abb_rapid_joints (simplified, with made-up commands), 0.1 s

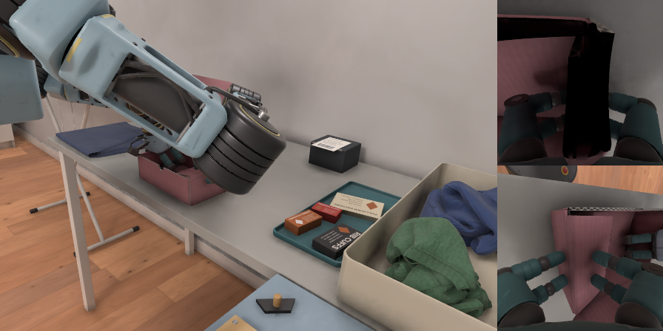R joints 43 40 -59 97 75 -71 -46, 458 -83 56, 0 47 -88, 0 88 47, 31, tips 19 -25 113, 19 22 113, -19 22 112, -19 -24 112. L joints 45 33 -72 98 37 -77 -26, 480 109 -1, 29 -1 -96, -1 100 -2, 3, tips 19 11 107, 19 -8 105, -19 -9 108, -19 10 108. Torso joints 707. Base. Camera -69 -676 404, 70 61 -38, 67 -74 5
T_ROB_R: MoveAbsJ [43.0,39.8,-59.1,97.2,75.5,-70.9,-45.7], v10, fine, tool0;
T_ROB_R: g_MoveTo 31.1;
T_ROB_R: Set_thumb [18.6,-25.0,112.6];
T_ROB_R: Set_index [18.6,22.4,112.7];
T_ROB_R: Set_middle [-18.6,22.0,112.3];
T_ROB_R: Set_ring [-18.6,-24.2,112.0];
T_ROB_L: MoveAbsJ [44.6,33.3,-72.3,98.2,37.4,-77.1,-26.4], v10, fine, tool0;
T_ROB_L: g_MoveTo 2.7;
T_ROB_L: Set_thumb [18.6,10.7,107.3];
T_ROB_L: Set_index [18.6,-8.2,105.4];
T_ROB_L: Set_middle [-18.6,-9.2,107.6];
T_ROB_L: Set_ring [-18.6,9.9,107.7];
Set_torso [707.3];
Set_base [0.0,0.0,0.0];

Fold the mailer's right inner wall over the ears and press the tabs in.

T_ROB_R: MoveAbsJ [48.8,34.1,-65.8,95.4,65.0,-80.0,-36.9], v300, fine, tool0;
T_ROB_R: g_MoveTo 37.8;
T_ROB_R: Set_thumb [18.6,-26.8,113.2];
T_ROB_R: Set_index [18.6,26.7,114.4];
T_ROB_R: Set_middle [-18.6,26.2,113.8];
T_ROB_R: Set_ring [-18.6,-25.1,113.6];
T_ROB_L: MoveAbsJ [43.6,33.3,-73.4,98.0,33.4,-75.0,-24.7], v50, fine, tool0;
T_ROB_L: g_MoveTo 0.0;
T_ROB_L: Set_thumb [18.6,-0.3,97.9];
T_ROB_L: Set_index [18.6,5.8,93.5];
T_ROB_L: Set_middle [-18.6,5.9,92.0];
T_ROB_L: Set_ring [-18.6,-5.7,92.2];
Set_torso [706.4];
